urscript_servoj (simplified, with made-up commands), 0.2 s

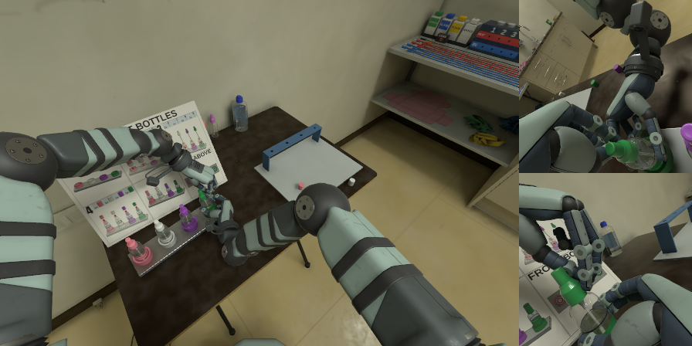R joints 88 -18 32 78 3 68 50, 547 166 53, 47 84 -25, 87 -48 1, 25, tips 13 17 105, 21 54 105, 6 56 105, -8 37 47. L joints 113 24 26 73 -3 -52 -102, 552 162 104, 0 0 -100, 10 100 0, 0, tips 9 -42 101, 20 -44 105, 2 -45 105, -8 -36 47. Torso joints 665. Base. Head 0 48. Camera 134 2 660, 67 0 -75, 0 -100 0
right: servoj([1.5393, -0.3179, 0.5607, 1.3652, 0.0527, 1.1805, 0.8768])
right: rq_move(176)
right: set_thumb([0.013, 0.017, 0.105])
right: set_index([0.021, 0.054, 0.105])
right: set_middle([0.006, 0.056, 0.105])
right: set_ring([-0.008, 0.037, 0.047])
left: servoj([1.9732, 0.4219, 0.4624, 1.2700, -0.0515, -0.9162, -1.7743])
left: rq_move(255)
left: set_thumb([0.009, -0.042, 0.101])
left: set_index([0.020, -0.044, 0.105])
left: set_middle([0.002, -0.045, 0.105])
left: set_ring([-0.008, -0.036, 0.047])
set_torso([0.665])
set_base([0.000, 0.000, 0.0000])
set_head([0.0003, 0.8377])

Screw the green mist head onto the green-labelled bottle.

right: servoj([1.5421, -0.3108, 0.5620, 1.3690, 0.0513, 1.1778, 0.8814])
right: rq_move(223)
right: set_thumb([0.023, 0.049, 0.094])
right: set_index([0.019, 0.046, 0.102])
right: set_middle([0.005, 0.044, 0.100])
left: servoj([1.9764, 0.4242, 0.4579, 1.2757, -0.0497, -0.9092, -1.7773])
left: rq_move(254)
left: set_thumb([0.014, -0.054, 0.094])
left: set_index([0.017, -0.033, 0.100])
left: set_middle([0.004, -0.034, 0.099])
